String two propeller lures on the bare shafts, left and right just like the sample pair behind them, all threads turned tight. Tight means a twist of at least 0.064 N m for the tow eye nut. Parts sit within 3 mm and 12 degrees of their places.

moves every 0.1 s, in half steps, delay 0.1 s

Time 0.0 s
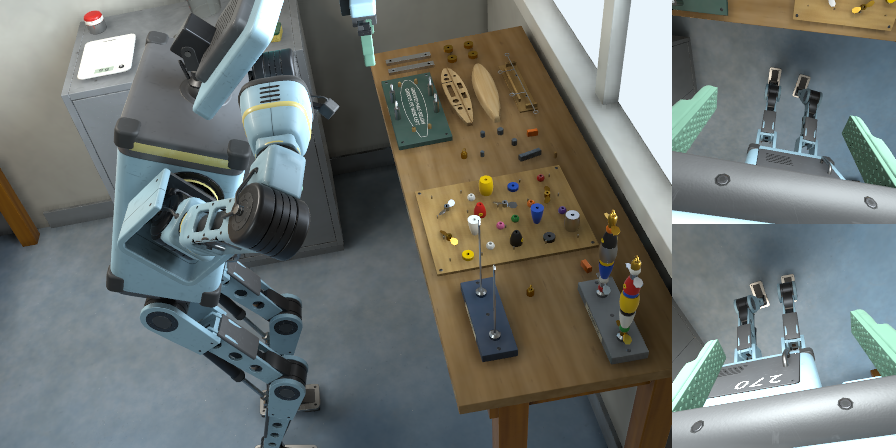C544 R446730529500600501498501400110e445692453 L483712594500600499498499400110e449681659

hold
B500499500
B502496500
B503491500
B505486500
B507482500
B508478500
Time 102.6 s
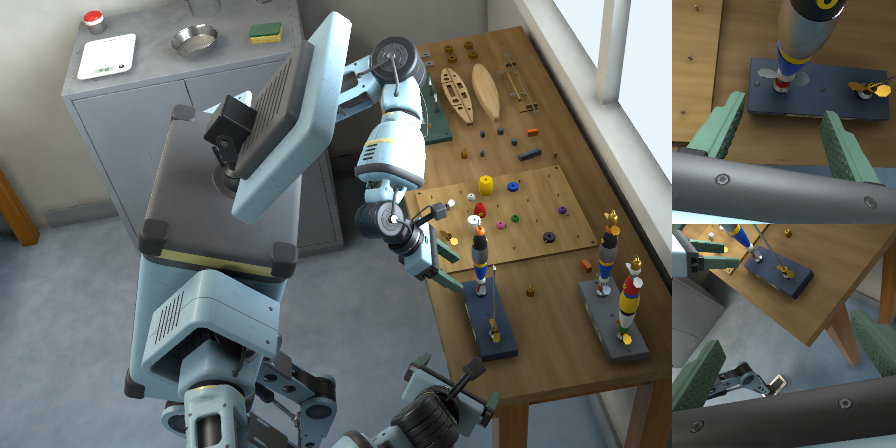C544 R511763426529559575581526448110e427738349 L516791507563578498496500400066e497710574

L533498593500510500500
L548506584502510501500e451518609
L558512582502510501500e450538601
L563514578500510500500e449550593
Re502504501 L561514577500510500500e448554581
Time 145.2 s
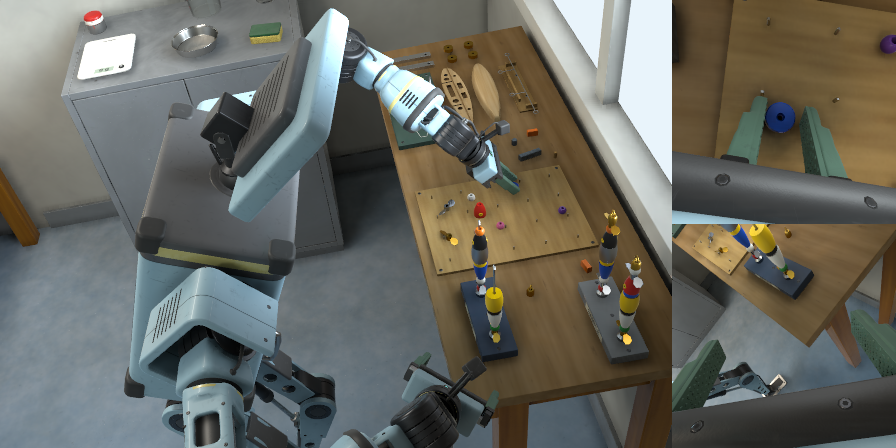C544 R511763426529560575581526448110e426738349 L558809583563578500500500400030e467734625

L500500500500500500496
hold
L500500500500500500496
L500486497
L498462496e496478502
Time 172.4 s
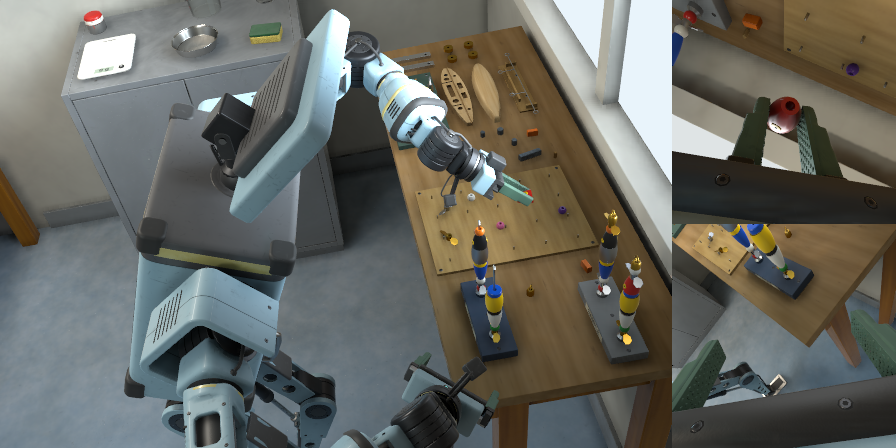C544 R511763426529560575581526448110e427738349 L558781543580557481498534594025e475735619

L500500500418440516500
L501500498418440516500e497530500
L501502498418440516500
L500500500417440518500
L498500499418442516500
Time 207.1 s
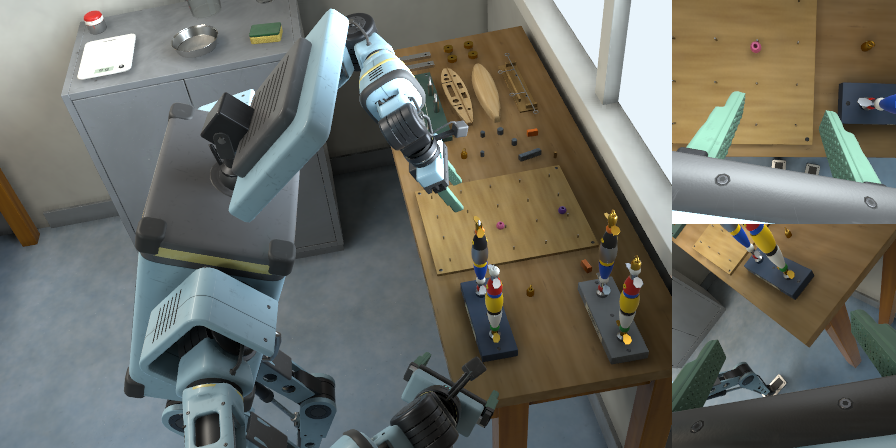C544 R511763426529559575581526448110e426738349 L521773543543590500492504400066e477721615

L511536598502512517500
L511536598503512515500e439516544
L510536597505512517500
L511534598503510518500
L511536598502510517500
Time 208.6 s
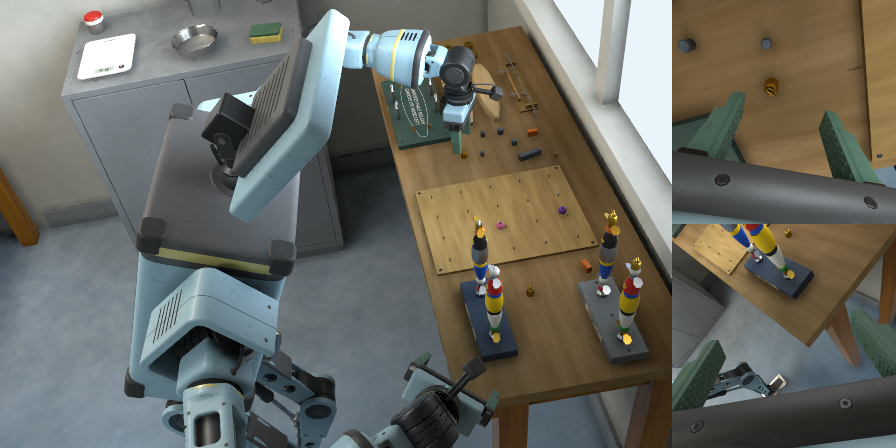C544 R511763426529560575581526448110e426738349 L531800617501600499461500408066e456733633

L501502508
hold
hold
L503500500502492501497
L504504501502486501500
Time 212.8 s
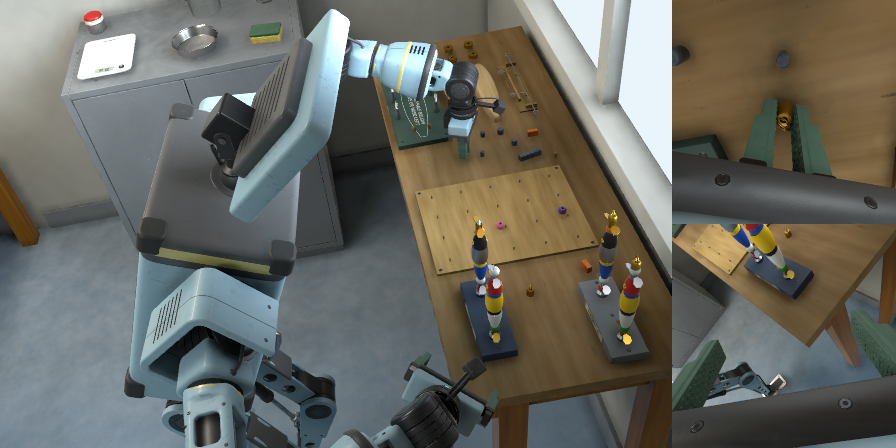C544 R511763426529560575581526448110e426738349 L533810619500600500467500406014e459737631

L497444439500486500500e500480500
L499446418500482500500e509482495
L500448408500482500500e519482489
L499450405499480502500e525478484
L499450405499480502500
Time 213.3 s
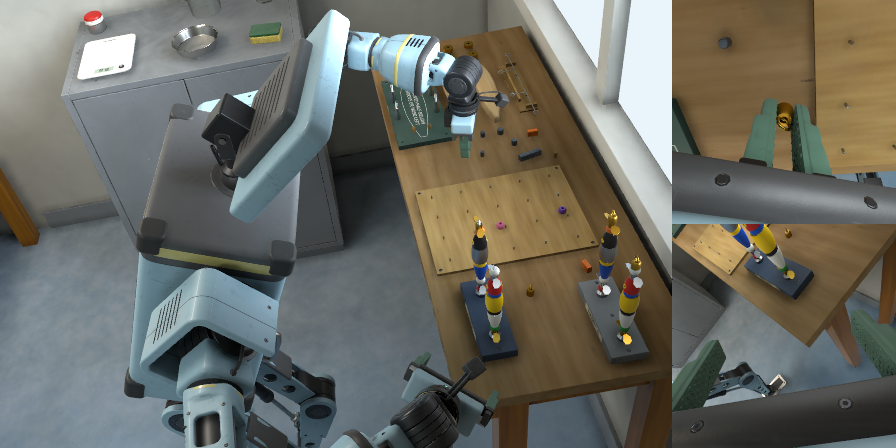C544 R511763426529560575581526448110e426738349 L532795600500600501480501402014e460732630

L499452405498480499500
L499450405498480499500
L498450406500480500500
L499448405500480500500e544474464
L498450403500480500500e545470459
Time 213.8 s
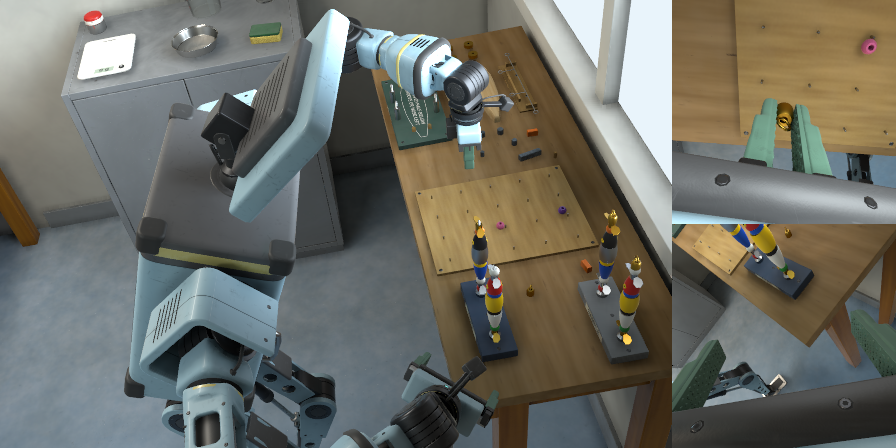C544 R511763426529560575581526448110e427738349 L530782575500600500498500400014e469727624

L499450405500480500500e542466457
L499450405500480500500e546468449
L499450405498482499500e544466445
L498452406497482500500
L499446405498480499500
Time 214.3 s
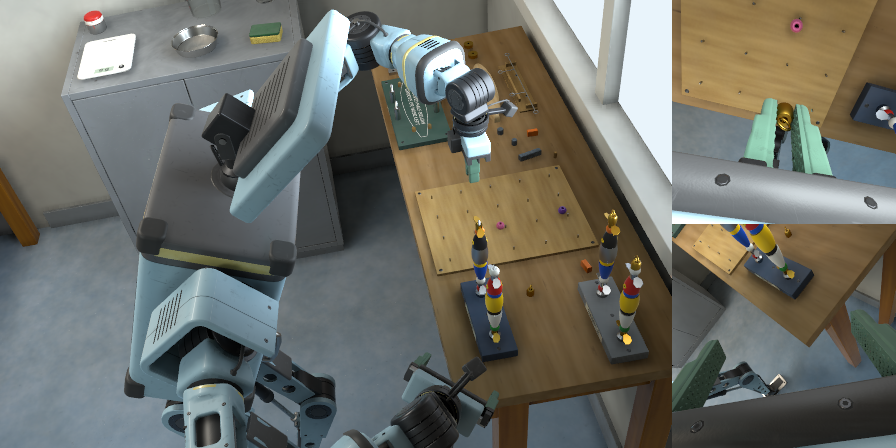C544 R511763426529560575581526448110e427738349 L529769549500600500516500401014e481718611

L498450406500480500500
L498450403500480500500
L499450405500480500500e531464425
Re498496499 L499452405500480500500e524460422
L500458408498482499500e521466422
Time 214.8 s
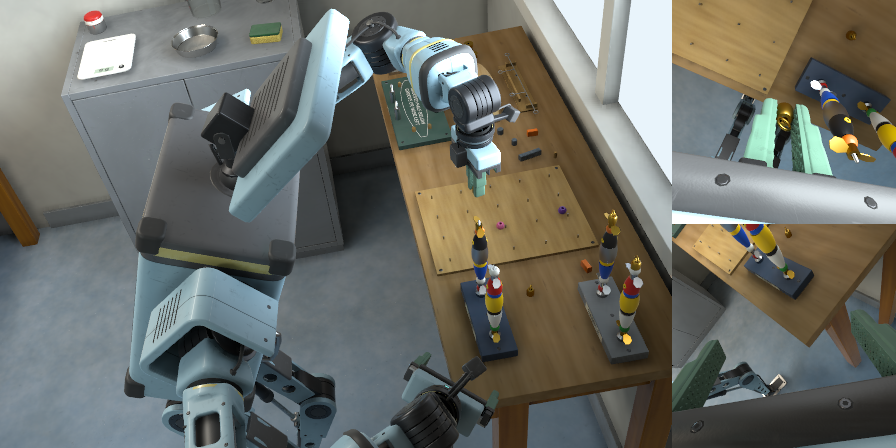C544 R511763426529559575581526448110e427738349 L528755524500600500534500406014e490709593

L497470413500484500500e519478425
L499478430498486499500e512482440
L499492450498490499500
L500498474
hold
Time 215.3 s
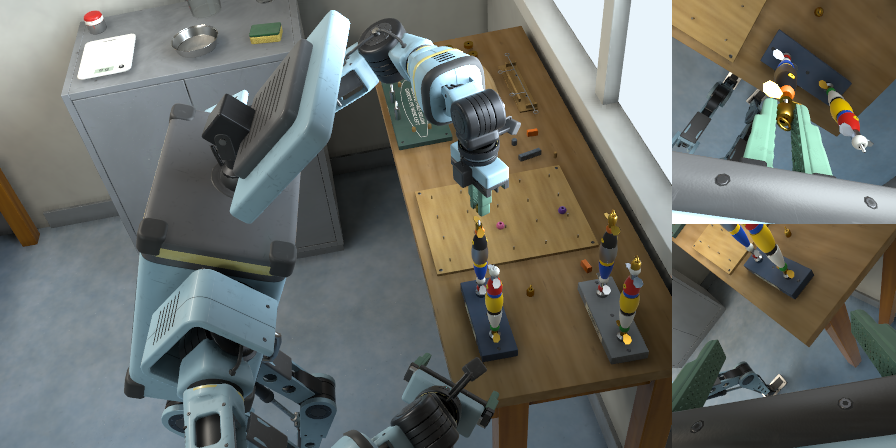C544 R511763426529560575581526448110e427738349 L527749505500600500546500411014e494703575

L500502500500500500500
hold
hold
L497510500
L496522499
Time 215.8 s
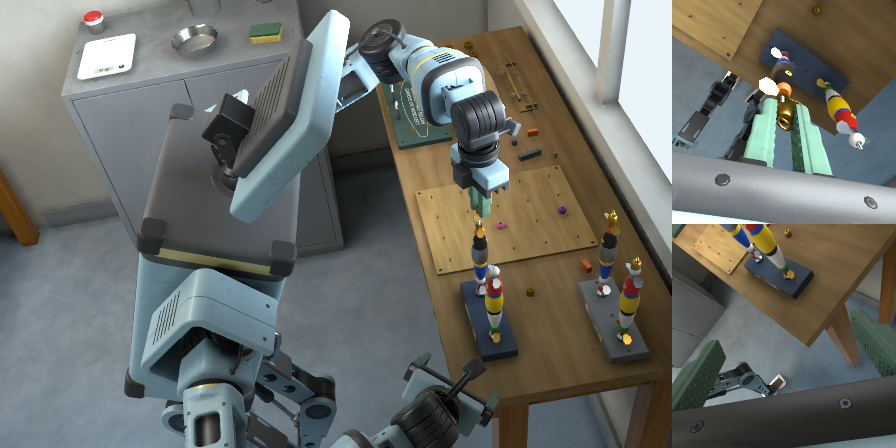C544 R511763426529560575581526448110e426738349 L527749505500600500546500411014e494703574

L497526500
L499524502
L499520502
L500518500500502500500
L500512500500522500500
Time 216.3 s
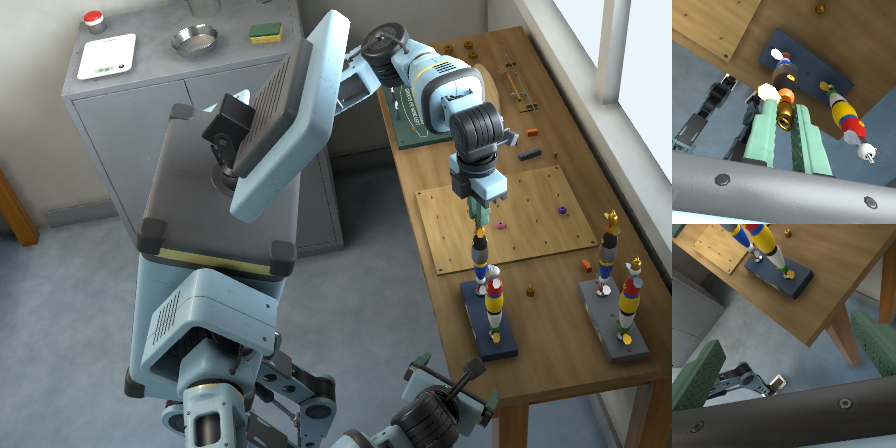C544 R511763426529560575581526448110e426738349 L527755505500600500546500411014e495706575

L500504500502548501500
L500504500502578501500e504510498
L500504500502600501500
L500504500502610501500
L500504500502612501500e504516501
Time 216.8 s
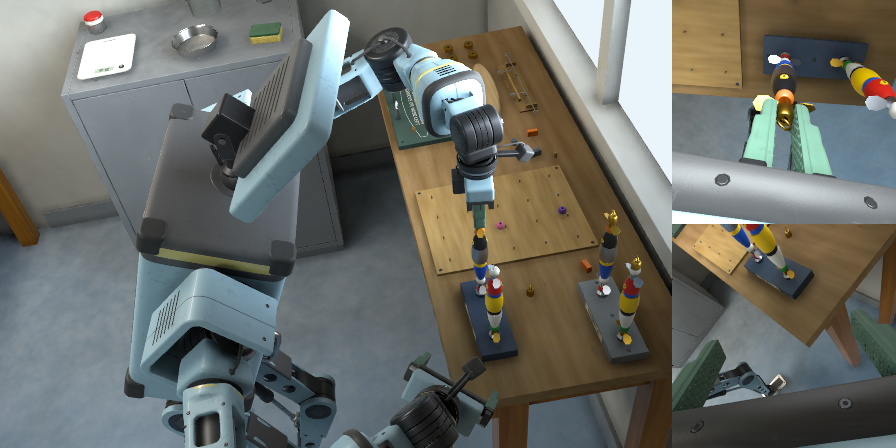C544 R511763426529560575581526448110e426738349 L527756505500600500486500401014e496709575

L500504500500612503500
L500504500500612503500
L498504499502612501500e504512498
L498504499502612501500
L498504499500612503500
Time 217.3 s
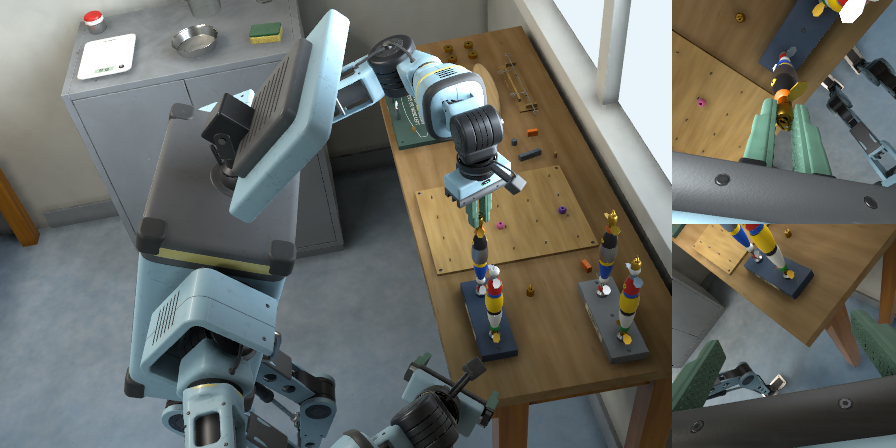C544 R511763426529560575581526448110e426738349 L527756505500600500408500461014e497713575

L498502499500612503500
L498502499499612502500e503510500
L498502499499614502500
L498502499500612503500
L498502499502612501500e504512495
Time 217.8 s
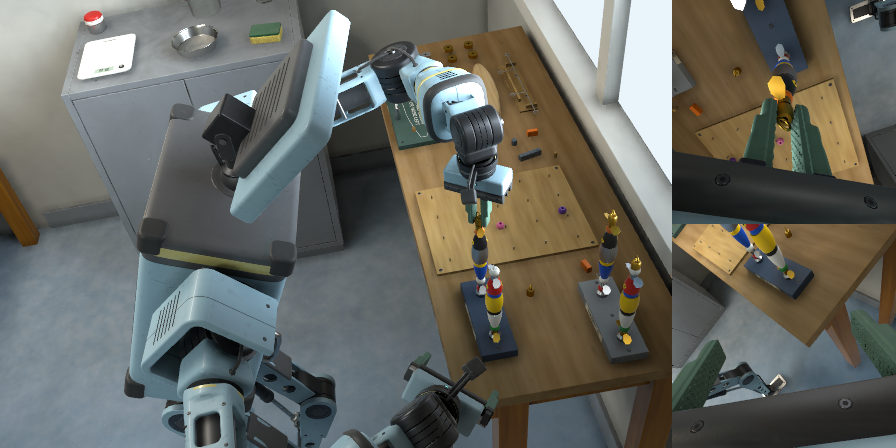C544 R511763426529560575581526448110e427738349 L527756505500600500419500559014e498716575

L498502499499612502500
L498502499500612503500
L498502499500610503500e499498502
L498502499500612503500e496484502
L498502499499612502500
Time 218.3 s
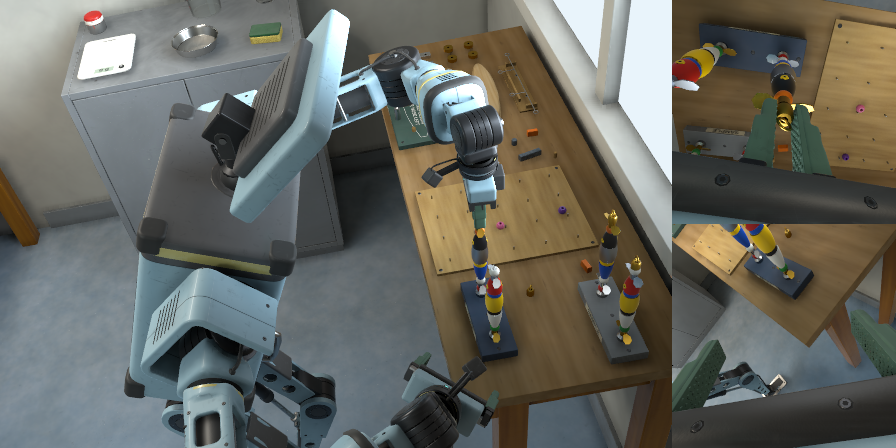C544 R511763426529560575581526448110e426738349 L527756505500600500508500600014e499719574

L498502499499610502500e502504497
L498502499500596503500
L498502499502578501500
L498502499500546500500
L498502499499518502500
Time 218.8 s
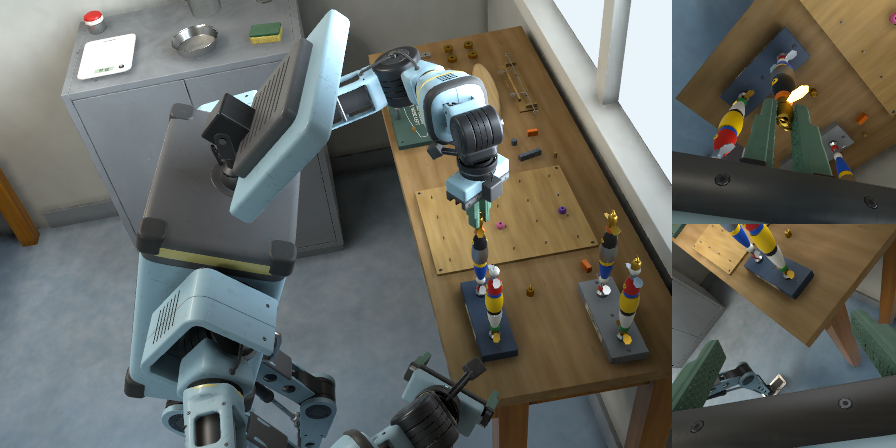C544 R511763426529560575581526448110e426738349 L527756505500600500580499560014e499719574

hold
hold
L498502499500498500511
hold
hold
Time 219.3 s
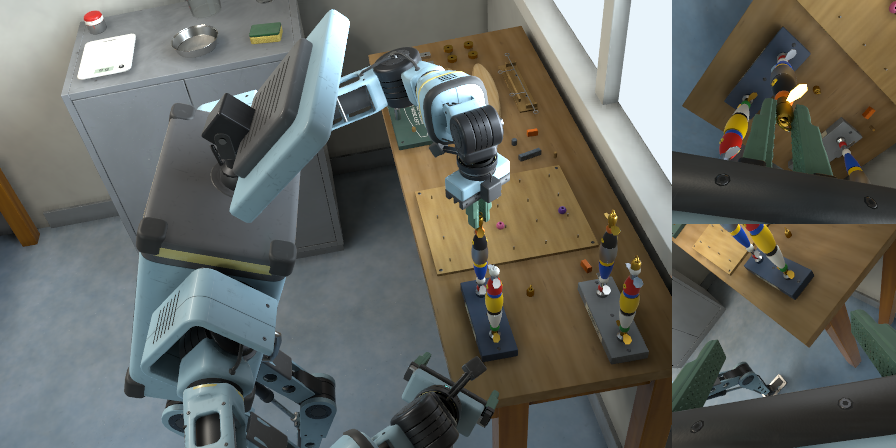C544 R511763426529560575581526448110e426738349 L527756505500600500582500557022e499719574

hold
L500498500500498500500
L500498500500478500500
L500500500500454500500
L500500500500428500500e498488499
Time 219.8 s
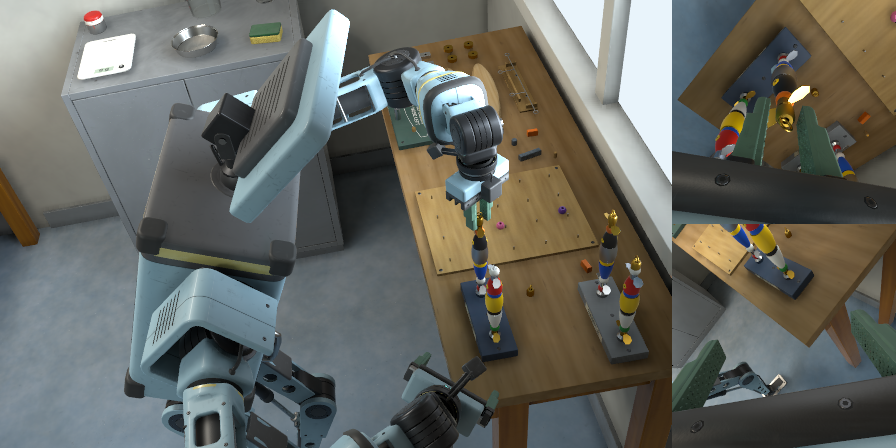C544 R511763426529560575581526448110e426738349 L527756505500600500576500565025e499719574

L500500500500408500500
L500498500501398498500
L500500500501396498500e496486502
L500500500500394497500
L502500501500396497500
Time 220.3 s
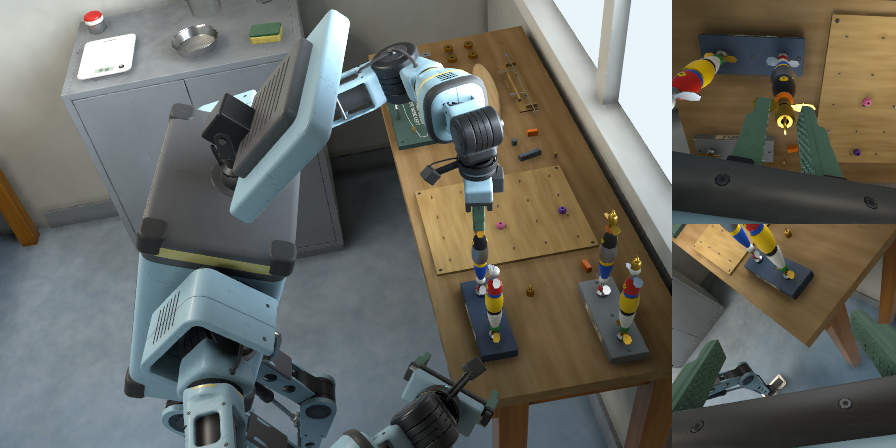C544 R511763426529560575581526448110e426738349 L527756505500600500498500600025e498717574

L502500501500396500500e497488500
L500498500500394500500
L498498499501396498500
L500500500501396498500e496484499
L500500500498396499500
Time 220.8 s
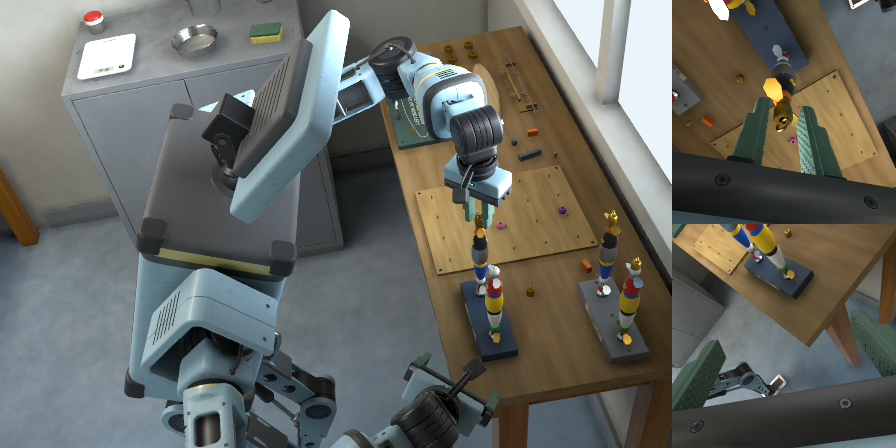C544 R511763426529560575581526448110e427738349 L526756505500600501417500555025e498714575

L502500501498396499500
L500502500500396500500e496484499
L500500500501394498500
L500498500501394498500
L500500500500396500500e494482501
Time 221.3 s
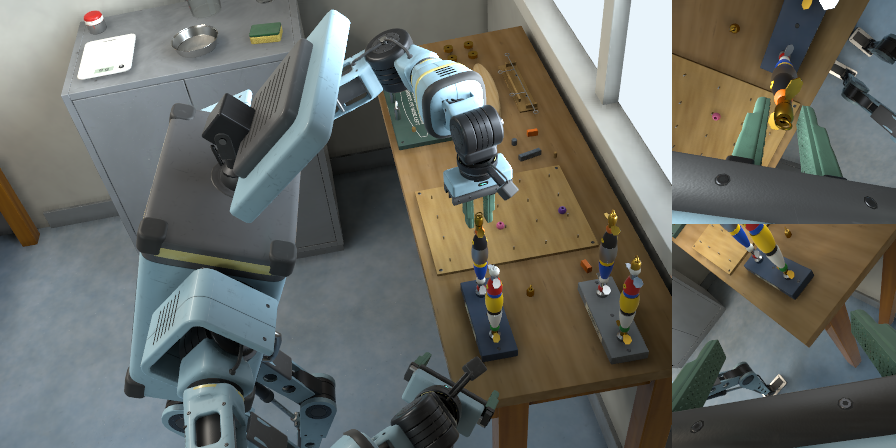C544 R511763426529560575581526448110e427738349 L527756505500600500407500463025e496709575

L500500500498396499500
L500500500500396497500
L502502501500396500500e494484498
L500498500500394500500
L500498500501396498500e491480498
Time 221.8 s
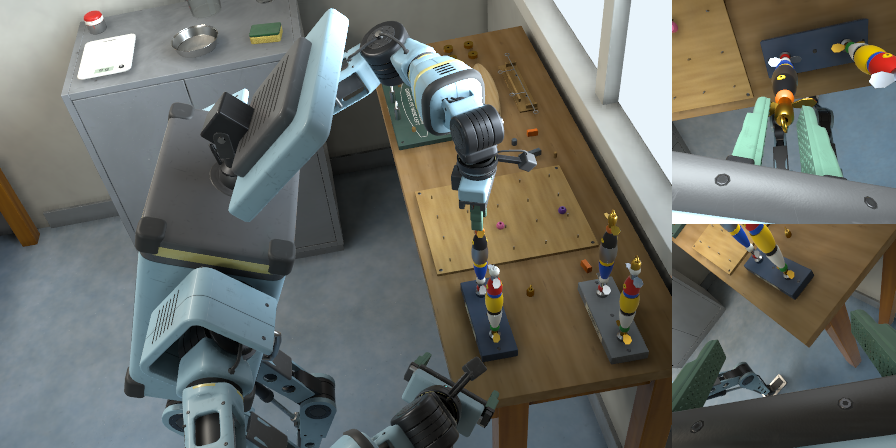C544 R511763426529560575581526448110e426737349 L527756505500600500478500402025e495705575

L500498500500396497500
L500500500498396499500e490476497
L500498500498396499500
L500500500501394498500
L500500500501396498500e491478493
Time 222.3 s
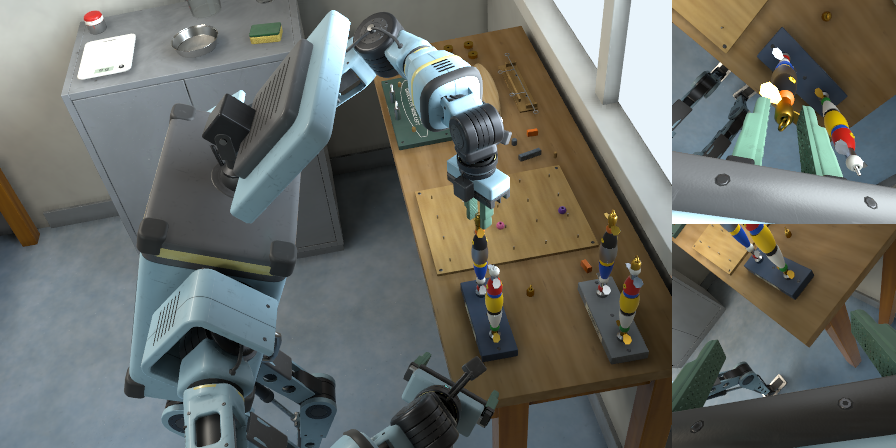C544 R511763426529560575581526448110e427738349 L527756505500600500568500426025e492699574

L502500501500408500500
L500500500498426499500
L500500500498456499500
L500500500500484500500
hold
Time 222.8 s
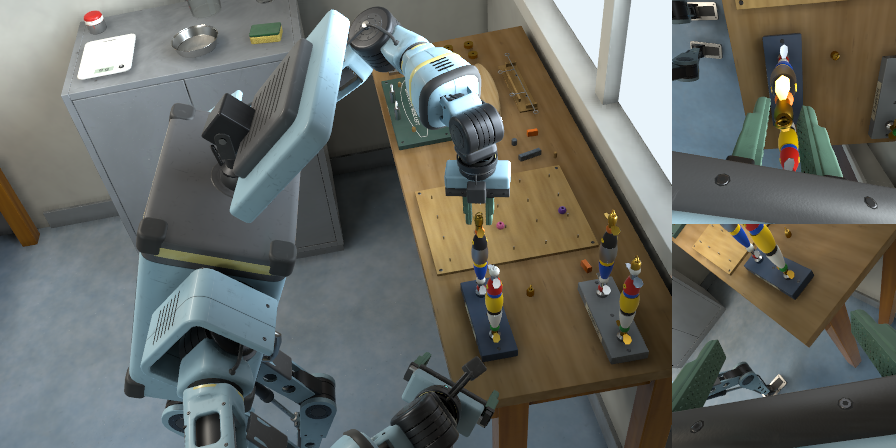C544 R511763426529560575581526448110e426738349 L527756505500600500598500482025e491695573

hold
L500500500500500500492
hold
hold
L500500500500502500492
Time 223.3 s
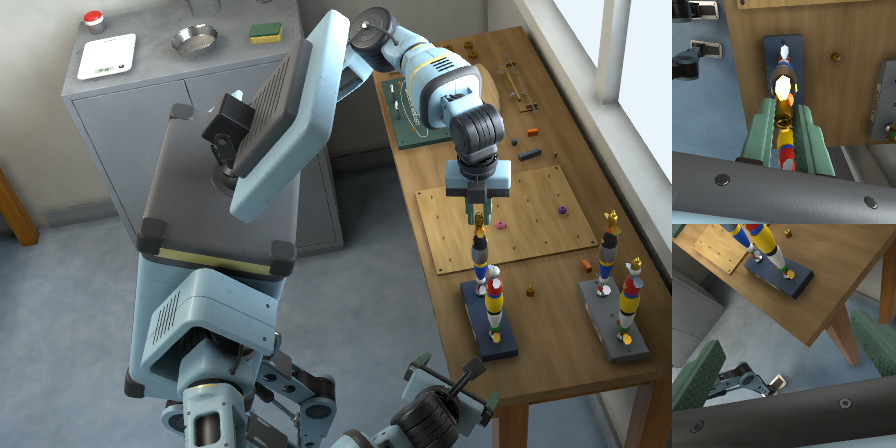C544 R511763426529560575581526448110e426738349 L527756505500600500598500482017e491695572

hold
hold
L500500500500502500500
L500500500500520500494e500500500
L500500500500544500500
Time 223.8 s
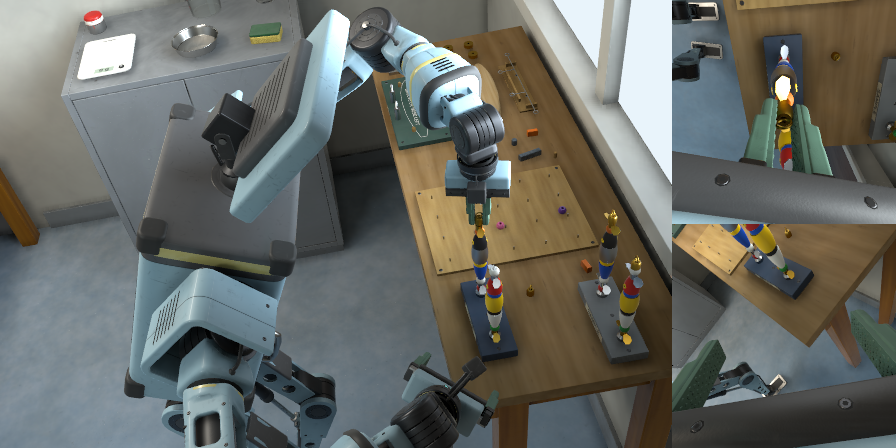C544 R511763426529560575581526448110e426738349 L527756505500600500598500480014e491695572

L500500500500572500500
L500500500499592502500e508518506
L501500498500602503500
L501500498502604501500
L501500498500604500500e508520506
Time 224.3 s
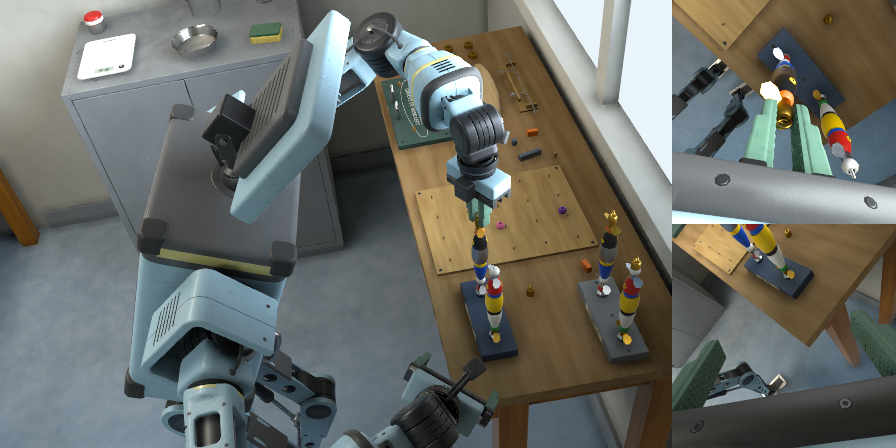C544 R511763426529560575581526448110e427738349 L527756505500600500556500417014e492699573

L501500498499604502500
L501500498500604503500
L501500498500604503500e508520499
L501500498499604502500
L500500497500604500500e504512501
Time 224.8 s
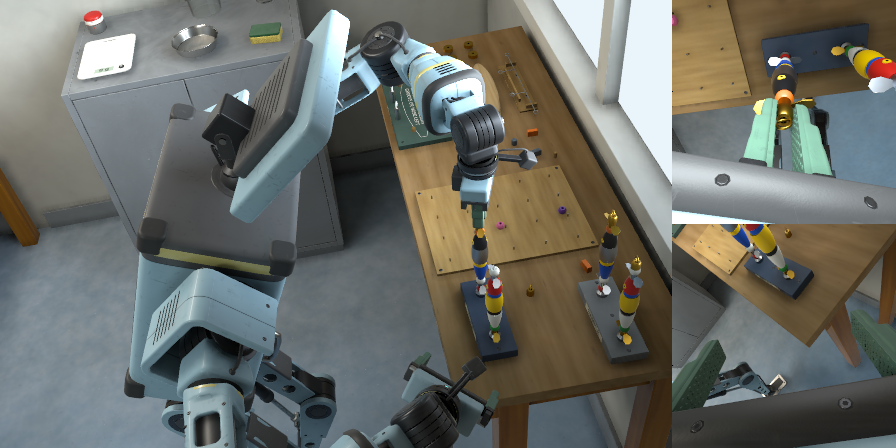C544 R511763426529560575581526448110e427738349 L527756505500600500464500407014e495705574

L500500497500604500500
L500500497499604502500
L500500497500604503500e504516501
L500500497500604503500
L500500497500604500500
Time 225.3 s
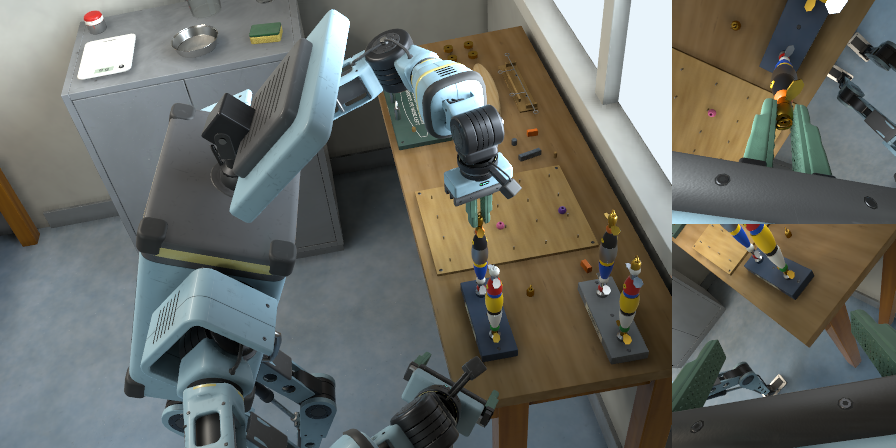C544 R511763426529560575581526448110e426738349 L527756505500600500403500476014e496709575

L498500499499604502500e504514501
L498500499499604502500
L498500499499604502500
L498500499499604502500e503510500
L498500499499604502500
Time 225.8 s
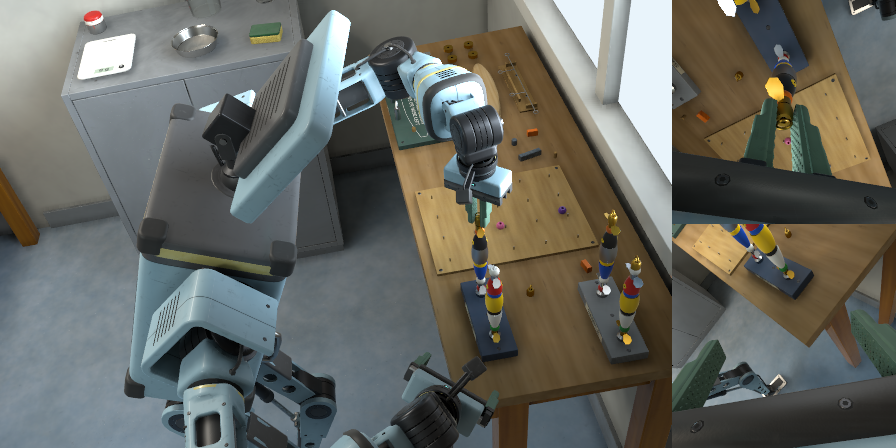C544 R511763426529560575581526448110e427738349 L527756505500600500424500565014e498714575

L498500499500606503500
L498500499500604503500e503512500
L500500500499604502500
L500500500500604500500
L500500500500604500500e502510501
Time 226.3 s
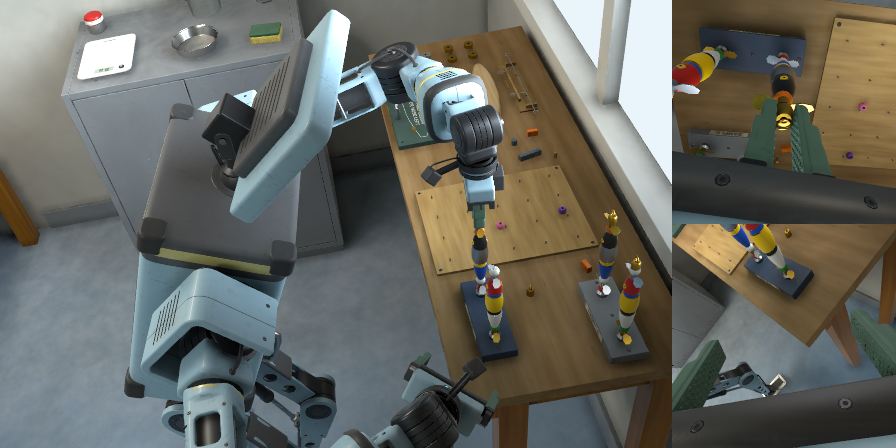C544 R511763426529560575581526448110e427738349 L527756505500600500511500599014e498717575

L500500500500602503500
L500500500500590503500
L500500500500574500500
L500500500500544500500
hold
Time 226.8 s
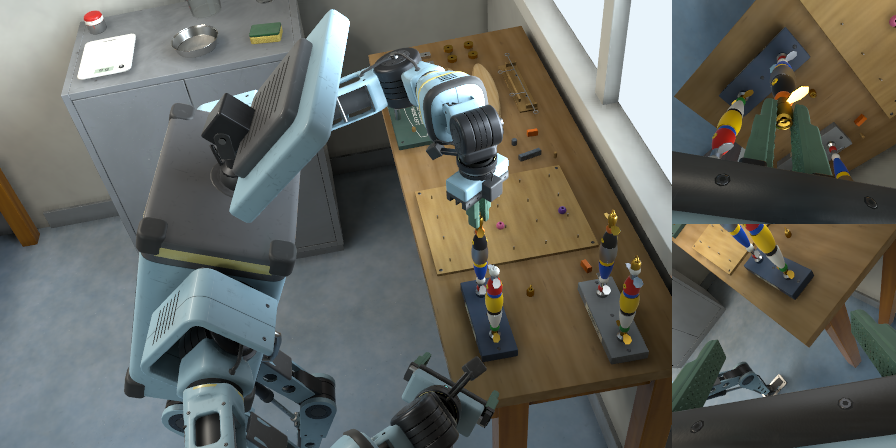C544 R511763426529560575581526448110e426737349 L527756505500600500579500561014e499720574

L500500500500502500500e498492503
hold
hold
L500500500500500500511
hold
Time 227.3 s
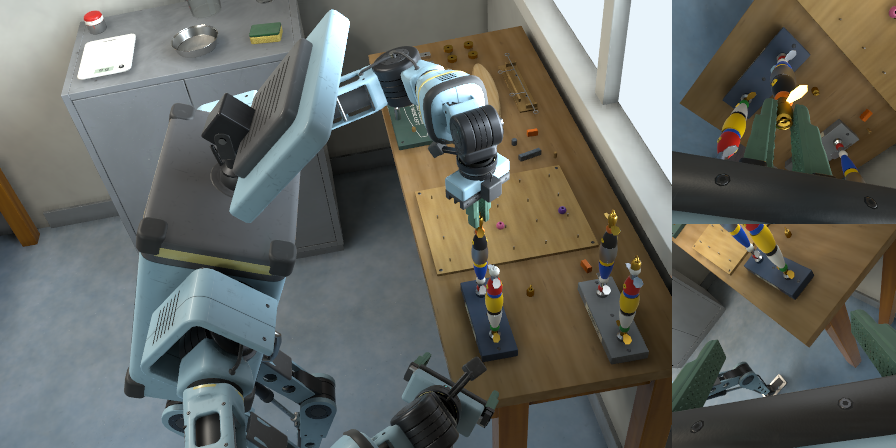C544 R511763426529560575581526448110e426738349 L527756505500600500581500559015e499719575

hold
hold
L500500500500498500500
L500500500500480500500
L500500500500454500500
L500500500500428500500
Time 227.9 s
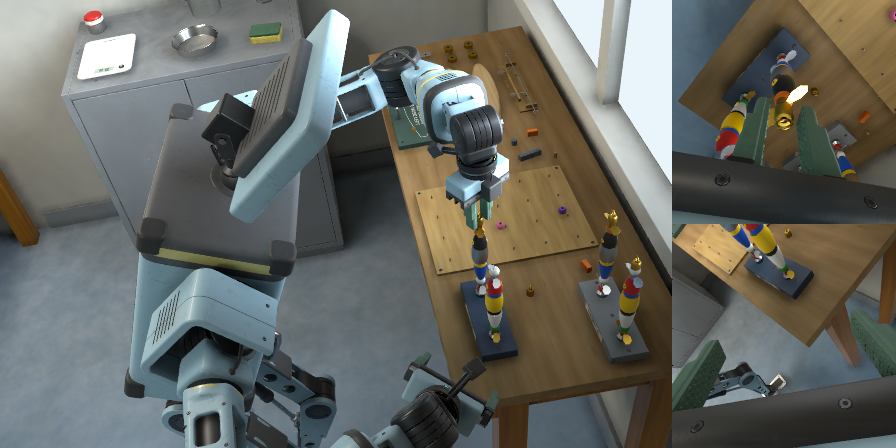C544 R511763426529560575581526448110e426738349 L527756505500600500577500564025e499719575

L498500499500408500500e498490499
L498500499501398498500
L500500500500396497500
L501500498500394497500e496484502
L501500498500394500500
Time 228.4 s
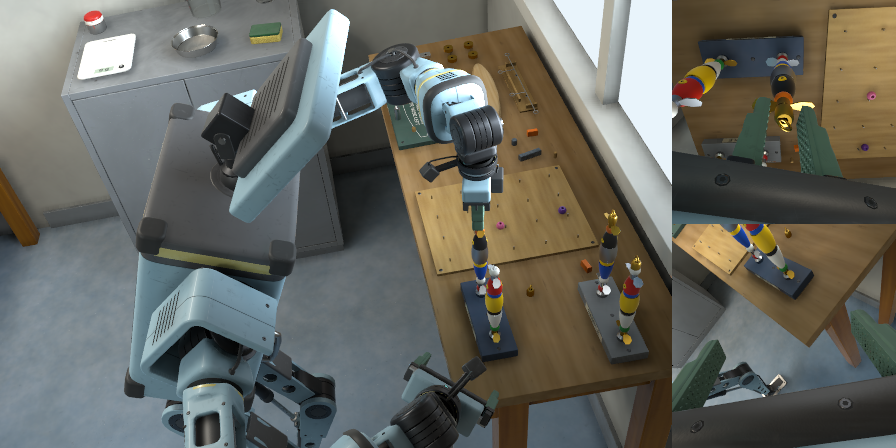C544 R511763426529560575581526448110e426737349 L526756505500600500506500600025e498717575

L500498500500394500500
L500500500501394498500e496488502
L500500500500396497500
L500500500498396499500e496486502
L502500501500396500500
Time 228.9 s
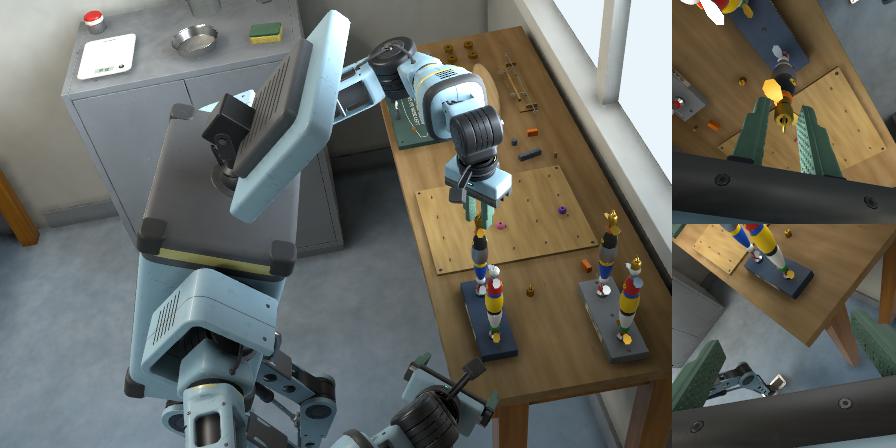C544 R511763426529560575581526448110e426738349 L527756505500600500421500561025e498714575

L502500501500394500500e494482501
L500502500500396500500
L500498500501396498500
L498500499501396498500e496484499
L500500500500396497500
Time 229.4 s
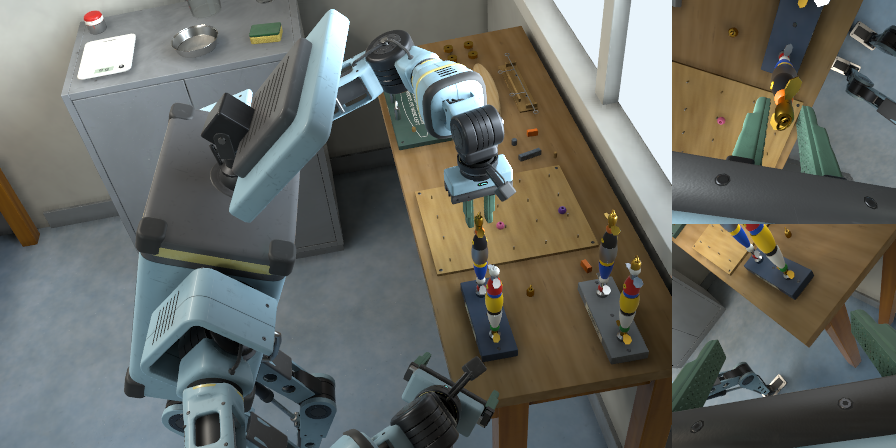C544 R511763426529560575581526448110e426737349 L527756505500600500405500470025e496710575

L500500500498396499500e494482498
L500500500500396500500
L500498500500396500500
L500500500498396499500e492480501
L500500500500396497500
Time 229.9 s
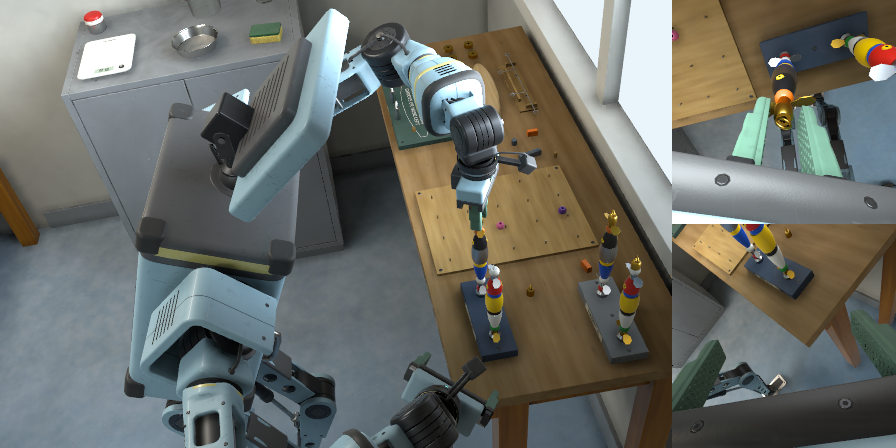C544 R511763426529560575581526448110e426737349 L527756505500600500471500404025e495705574

L500500500501394498500
L500498500500396500500e491478495
L502500501498396499500
L500500500500396497500
L498500499500396500500e489474491
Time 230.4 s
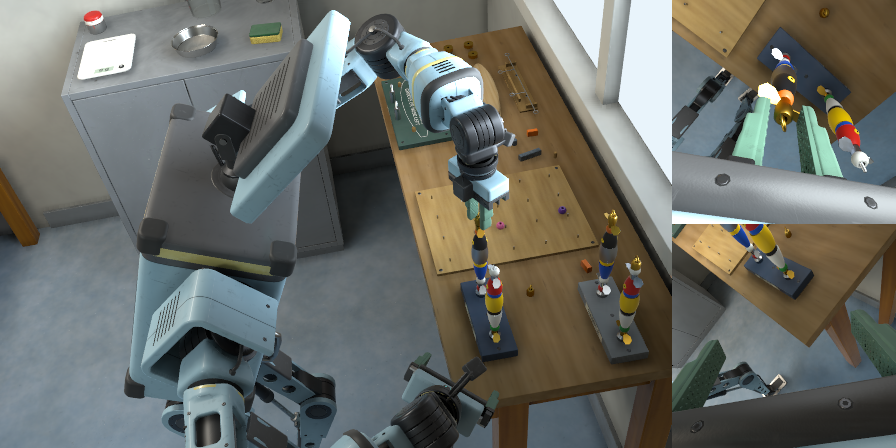C544 R511763426529560575581526448110e427738349 L527756505500600500562500422025e493700574

L500500500500408500500
L500500500498426499500
L500500500500456500500
L500498500500484500500
L500500500
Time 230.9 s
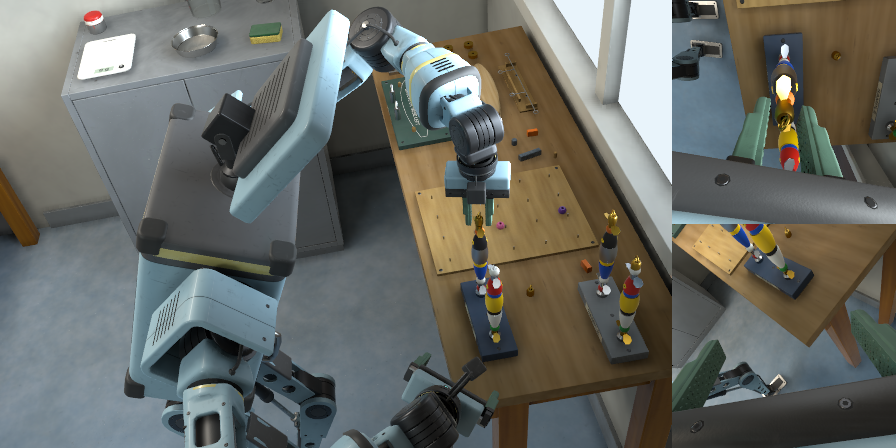C544 R511763426529560575581526448110e426738349 L526756505500600500599500483025e491695572

hold
L500500500500500500492
hold
L500500500500500500492
hold
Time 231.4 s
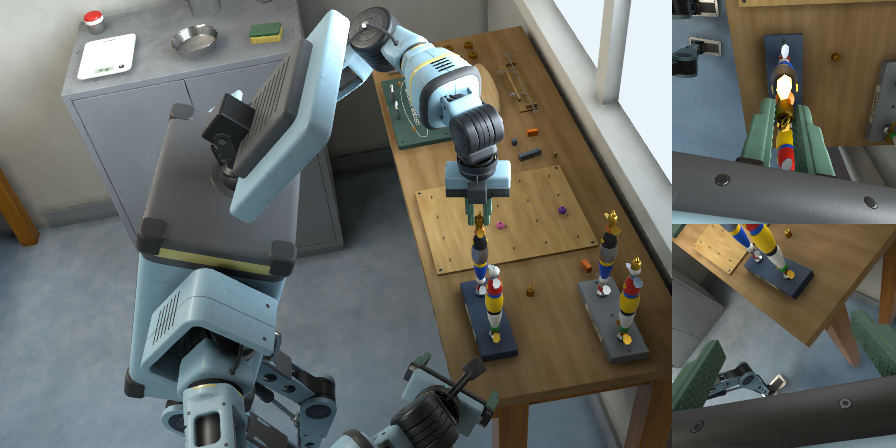C544 R511763426529560575581526448110e426738349 L527756505500600500599500485014e491695572

L500500500500500500494
hold
L500500500500504500494
L500500500500522500500
L500500500500546500500
L500500500500572500500e506514505
L500500500500592500500
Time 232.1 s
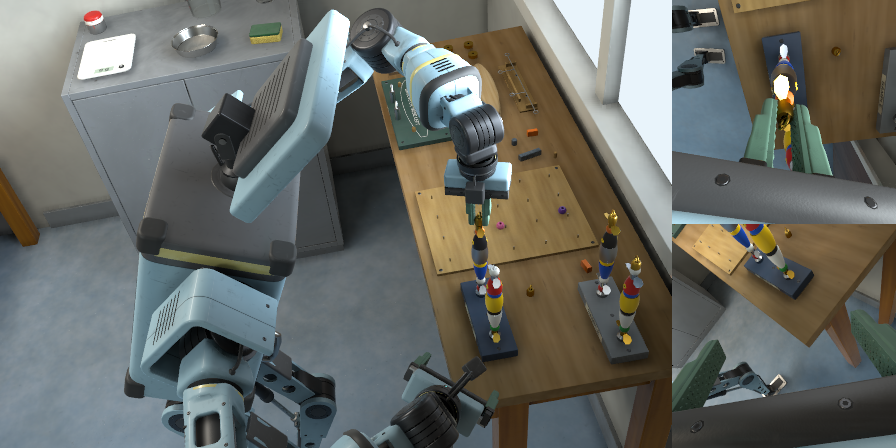C544 R511763426529560575581526448110e426738349 L527756505500600500595500468014e491696573

L500500500502602501500
L500500500502604501500e510520500
L500500500500606503500
L500500500500606503500e509520502
L500500500500604503500
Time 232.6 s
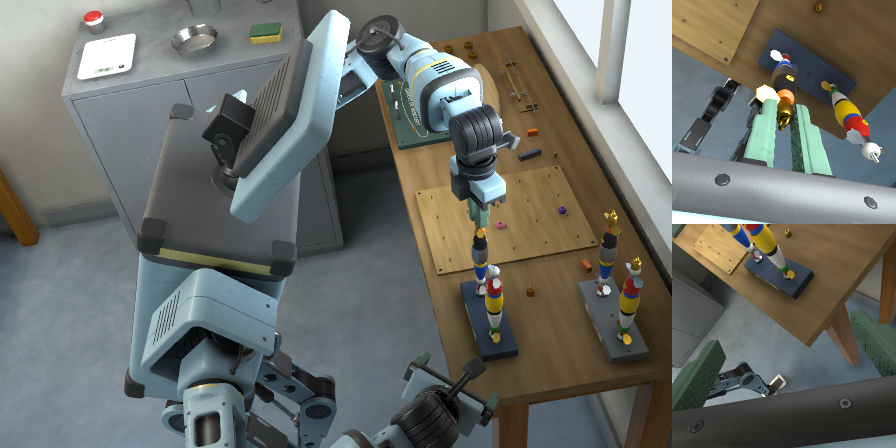C544 R511763426529560575581526448110e427738349 L527756505500600500533500406014e494702574

L500500500499604502500e507516501
L501500498499604502500
L501500498502604501500
L501500498502606501500e506516499
L501500498499604502500
